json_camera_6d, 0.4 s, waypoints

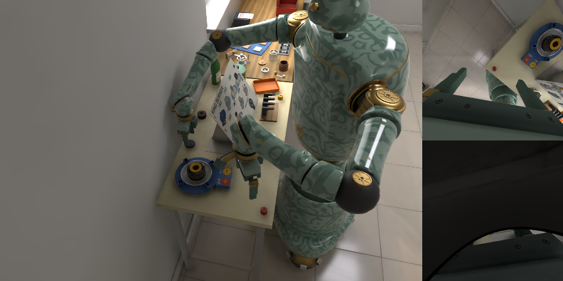R -98 -15 1446, 8 67 74, 25 -73 64, 66. L 106 118 986, 7 67 74, -26 -70 67, 110. Base. Camera 1102, -7 -67 -74
{"right": {"position": [-0.098, -0.015, 1.446], "rotation": [-0.965, -0.132, 0.226, 0.249, -0.729, 0.637], "gripper": 0.066}, "left": {"position": [0.106, 0.118, 0.986], "rotation": [-0.964, 0.237, -0.121, -0.256, -0.701, 0.665], "gripper": 0.110}, "base": [0.000, 0.000, 0.000]}

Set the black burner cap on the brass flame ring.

{"right": {"position": [-0.096, 0.011, 1.474], "rotation": [-0.965, -0.133, 0.226, 0.250, -0.729, 0.637], "gripper": 0.066}, "left": {"position": [0.106, 0.119, 0.986], "rotation": [-0.964, 0.237, -0.121, -0.256, -0.701, 0.665], "gripper": 0.110}, "base": [0.000, 0.000, 0.000]}
